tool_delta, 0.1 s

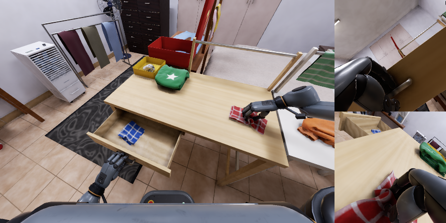R 460 516 378, -6 100 -3, -93 -4 35, 4, tips 18 40 120, 25 60 123, 6 62 122, -14 62 121. L -219 609 185, 36 57 74, -23 82 -52, 22, tips 17 -27 124, 25 -66 125, 6 -66 125, -14 -66 121. Base. Head 0 50. Camera 1310, 0 77 64, 100 0 0

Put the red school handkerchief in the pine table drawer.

R501503502499500500496t501506498i500496499m500498500r500498500 L500500501500500500501t500500500i500500500m500500500r500500500 B500500500
